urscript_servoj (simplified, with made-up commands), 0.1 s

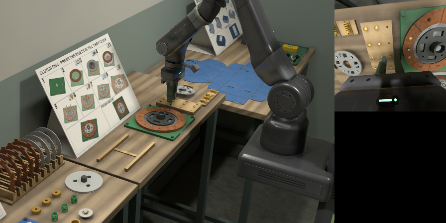R joints 7 43 94 0 42 -6, 516 -122 44, 0 0 -100, 2 100 0, 21. Torso joints 490. Base. Camera -200 1625 939, 34 -82 -45, -91 -42 7
servoj([0.1239, 0.7570, 1.6431, 0.0004, 0.7374, -0.1089])
rq_move(206)
set_torso([0.490])
set_base([0.000, 0.000, 0.0000])

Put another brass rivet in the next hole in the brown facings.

servoj([0.1252, 0.7647, 1.6437, 0.0004, 0.7291, -0.1100])
set_base([0.000, 0.000, 0.0002])
